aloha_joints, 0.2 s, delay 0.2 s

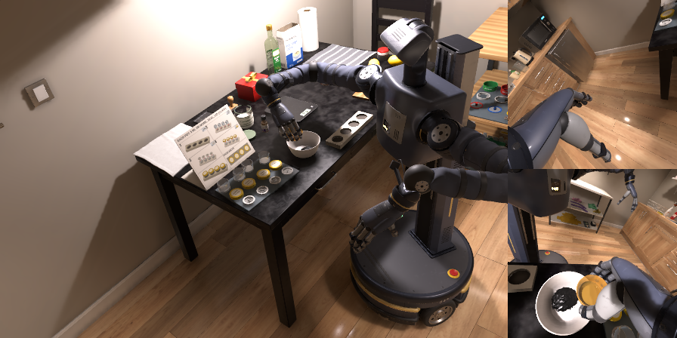R joints 60 71 -50 105 126 -92 -49, 386 -283 873, -28 5 -96, 0 100 6, 56, tips 15 10 124, 21 81 125, 3 82 125, -13 76 121, -28 77 109. L joints 46 100 -30 121 93 -65 18, 430 400 940, 0 0 -100, -99 17 0, 96, tips 15 12 123, 21 -106 124, 4 -106 125, -13 -107 122, -28 -104 102. Torso joints 532. Base. Camera 875 1123 1875, -16 -77 -61, -94 31 -15
[0.803, 1.740, -0.530, 2.120, 1.627, -1.127, 0.321, 1.00, 0.015, 0.012, 0.123, 0.021, -0.106, 0.124, 0.004, -0.106, 0.125, -0.013, -0.107, 0.122, -0.028, -0.104, 0.102, 1.048, 1.238, -0.878, 1.835, 2.191, -1.608, -0.858, 0.59, 0.015, 0.010, 0.124, 0.021, 0.081, 0.125, 0.003, 0.082, 0.125, -0.013, 0.076, 0.121, -0.028, 0.077, 0.109, 0.532, 0.000, 0.000, 0.000]

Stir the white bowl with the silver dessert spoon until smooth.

[0.803, 1.741, -0.530, 2.120, 1.627, -1.126, 0.322, 1.00, 0.015, 0.012, 0.123, 0.021, -0.106, 0.124, 0.004, -0.106, 0.125, -0.013, -0.107, 0.122, -0.028, -0.104, 0.102, 0.943, 1.427, -0.802, 1.994, 2.230, -1.350, -1.090, 0.43, 0.015, 0.028, 0.122, 0.021, 0.072, 0.124, 0.004, 0.074, 0.124, -0.013, 0.074, 0.121, -0.028, 0.078, 0.109, 0.532, 0.000, 0.000, 0.000]
